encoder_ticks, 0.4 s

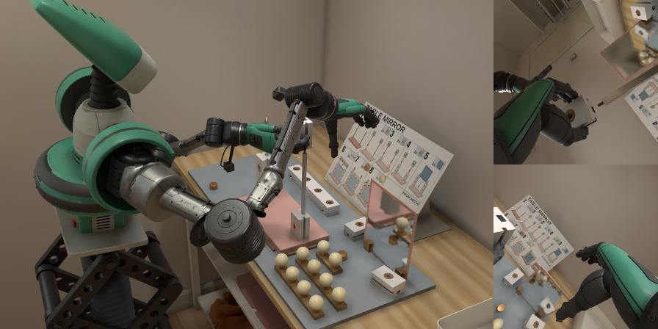R joints 80 70 -47 113 71 -67 19, 547 -268 416, 34 0 -94, 89 33 32, 96, tips 15 -12 123, 21 106 124, 4 106 125, -13 107 122, -28 104 102. L joints 43 14 -57 121 -13 -52 -44, 501 -113 357, 100 1 1, -1 100 -1, 41, tips 15 -18 124, 24 -74 125, 6 -74 125, -10 -43 56, -22 -42 51. Torso joints 266. Base. Camera -158 -1273 1026, 35 80 -49, 91 -41 -2
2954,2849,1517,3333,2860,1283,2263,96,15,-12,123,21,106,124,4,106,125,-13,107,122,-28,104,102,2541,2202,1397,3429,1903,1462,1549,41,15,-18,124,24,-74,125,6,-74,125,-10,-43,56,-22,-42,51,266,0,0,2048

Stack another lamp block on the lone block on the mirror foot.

2954,2849,1517,3333,2860,1283,2263,96,15,-12,123,21,106,124,4,106,125,-13,107,122,-28,104,102,2539,2211,1396,3422,1915,1482,1551,27,17,-42,119,23,-62,123,6,-62,122,-10,-42,56,-21,-41,51,266,0,0,2048
